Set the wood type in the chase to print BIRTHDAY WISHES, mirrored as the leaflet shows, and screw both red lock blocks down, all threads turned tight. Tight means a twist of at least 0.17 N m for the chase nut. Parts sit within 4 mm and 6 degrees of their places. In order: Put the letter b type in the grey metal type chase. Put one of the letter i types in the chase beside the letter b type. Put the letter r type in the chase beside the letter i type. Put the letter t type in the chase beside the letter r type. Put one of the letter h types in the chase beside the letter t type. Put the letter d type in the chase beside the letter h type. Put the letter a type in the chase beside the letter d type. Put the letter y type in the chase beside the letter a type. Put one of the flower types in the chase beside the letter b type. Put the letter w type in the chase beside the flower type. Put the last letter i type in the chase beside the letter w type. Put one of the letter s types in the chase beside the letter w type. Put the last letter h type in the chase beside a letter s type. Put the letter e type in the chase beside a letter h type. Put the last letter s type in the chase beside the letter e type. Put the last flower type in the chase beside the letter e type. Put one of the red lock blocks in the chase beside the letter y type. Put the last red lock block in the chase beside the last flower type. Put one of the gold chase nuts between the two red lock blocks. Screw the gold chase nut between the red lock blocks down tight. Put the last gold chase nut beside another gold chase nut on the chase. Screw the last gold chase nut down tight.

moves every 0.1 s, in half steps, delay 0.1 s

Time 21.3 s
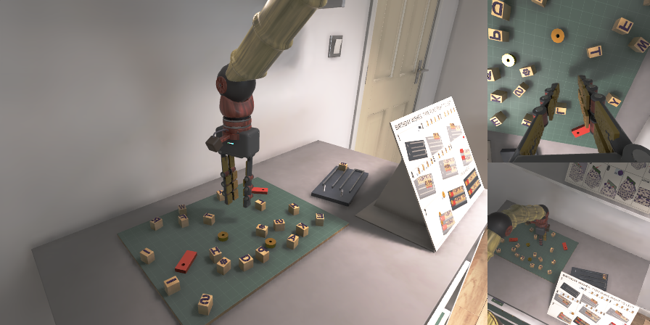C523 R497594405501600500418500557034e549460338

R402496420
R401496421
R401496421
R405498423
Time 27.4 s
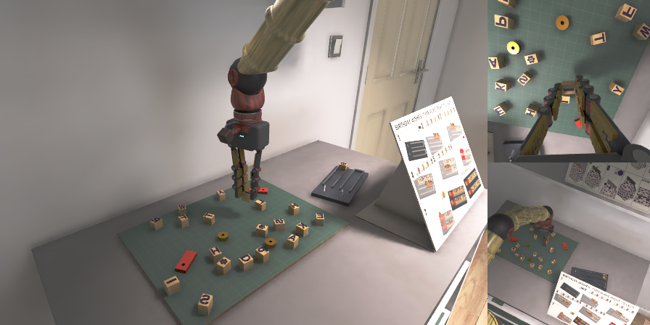C523 R505591411500600500418500557024e555458342

R599496573
R599498573
R599496573
R599496573
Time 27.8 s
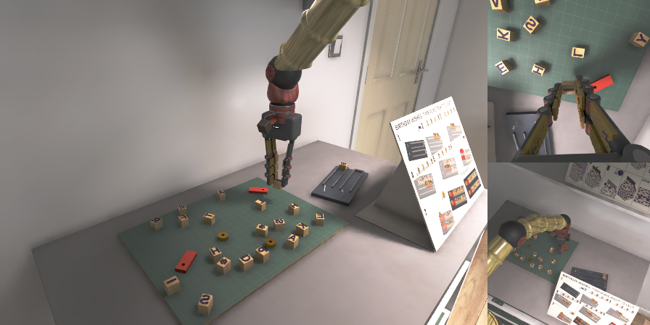C523 R527591427499600500418500557024e566461351

R597496572
R599496570
R597496572
R599496570
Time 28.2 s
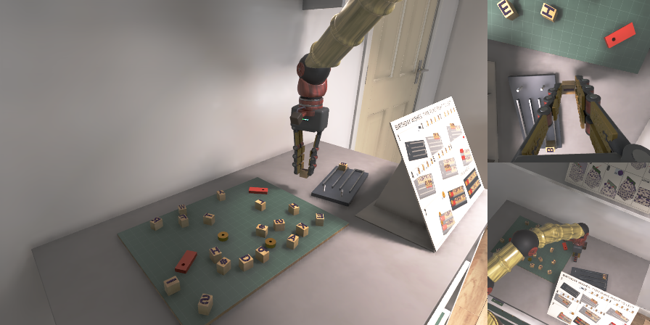C523 R548591444499600500418500557024e577465359

R599496573
R597498572501500499500
R588504564
R574508553
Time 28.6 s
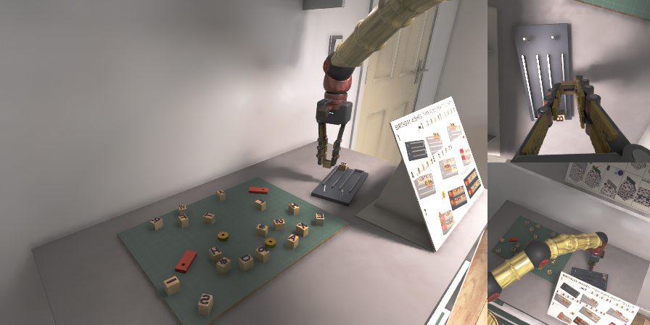C523 R570591460499600499418500557024e588474368

R552506535
R532502522
R513500507
hold
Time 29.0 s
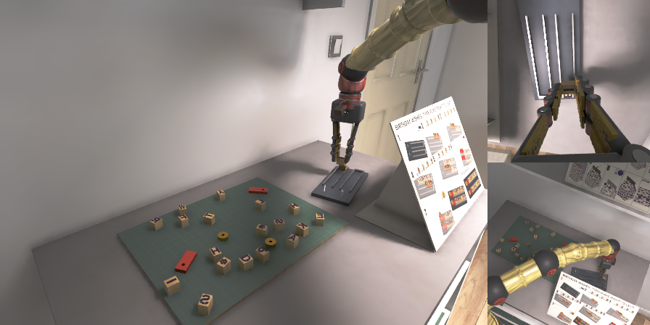C523 R582593470500600499418500557024e594483373

hold
hold
hold
hold
hold
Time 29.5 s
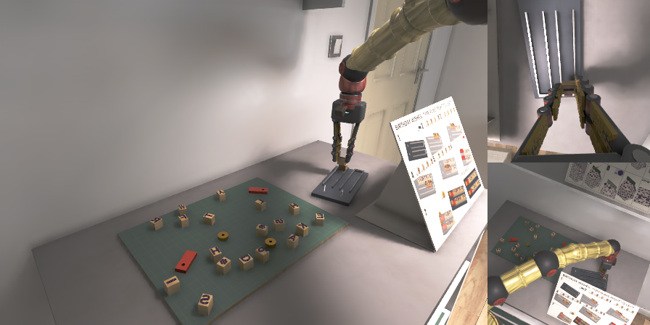C523 R582593470500600500418500557024e595483373

R498494493
hold
hold
R500496497
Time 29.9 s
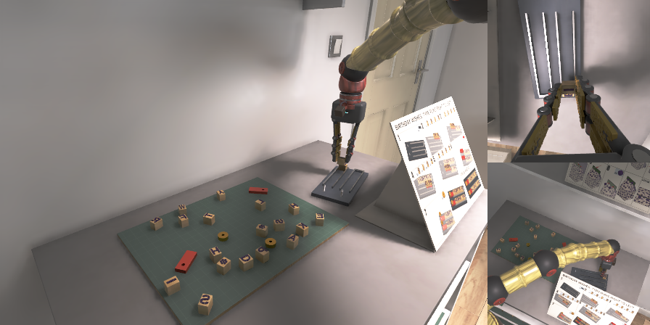C523 R582593469500600500418500557024e594483373

hold
R500502497
R500510494
R500518494
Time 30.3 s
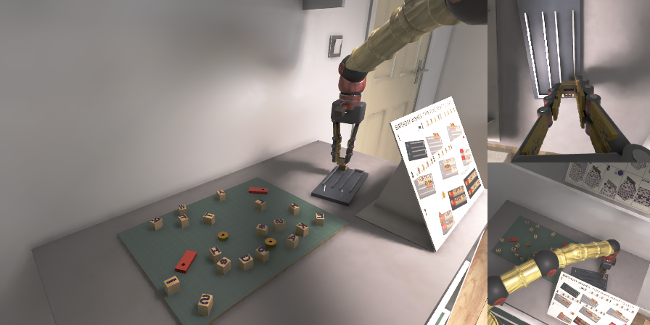C523 R582594470500600500418500557024e594483373

R498516496
R501512496
hold
R503502494
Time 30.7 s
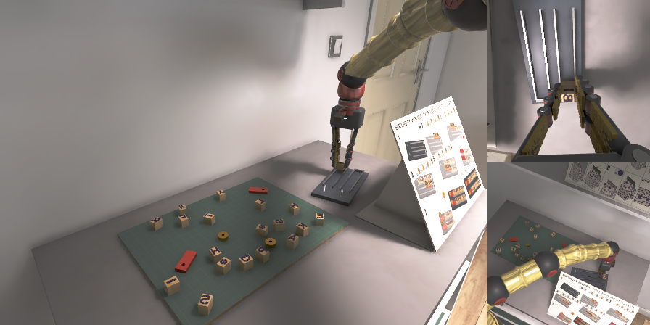C523 R582598469500600500418500557024e594485373

R501504496
R503508497
R501506499
R501504499
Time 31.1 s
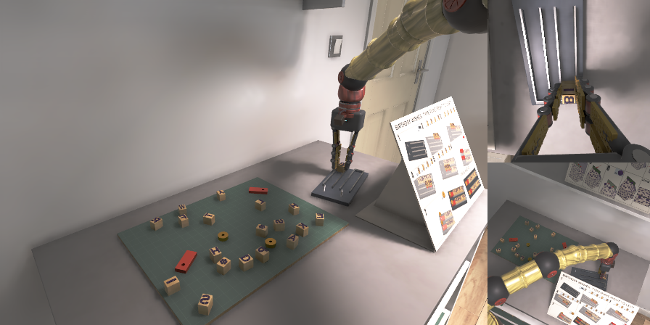C523 R582600469500600500418500557024e594486374

R503500500
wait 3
R501496496500500500510
hold
hold
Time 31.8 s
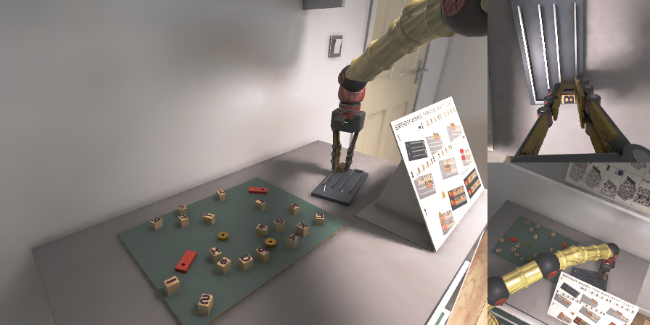C523 R582601470500600500418500557024e595488374

hold
R500496497
hold
hold
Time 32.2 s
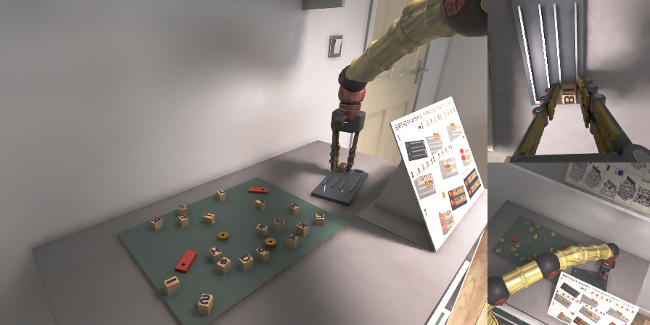C523 R583601470500600500418500557034e595488374

hold
R500488497
R500480497
R498470496
R493468490500498500500
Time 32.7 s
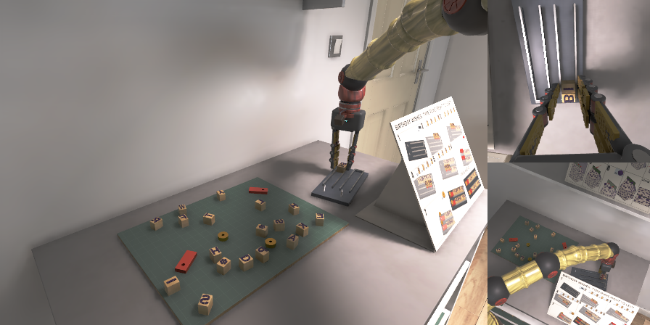C523 R582599470500600500418500557034e595487374

R474470481500492500500
R451478471500484500500
R425488457500476500500
R405494447500470500500
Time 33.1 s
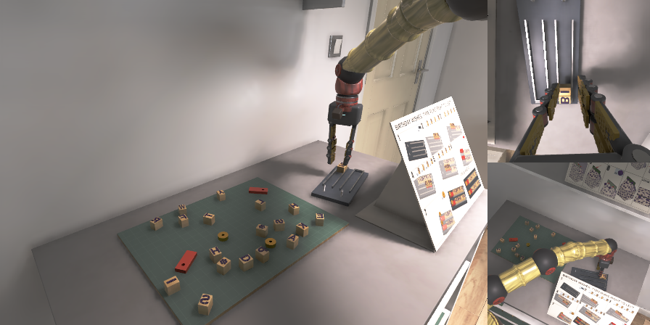C523 R577594467500600500415500552034e592481371

R395494440500466500500
R393494439500464500500
R393494439500464500500
R393498439500464500500
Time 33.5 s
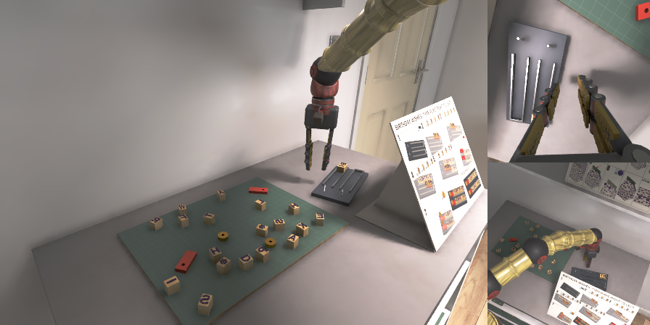C523 R558594456500600500406500533034e580474365

R392496440499464501500
R393496439499466501500
R392494440499466501500
R392496440500464500500
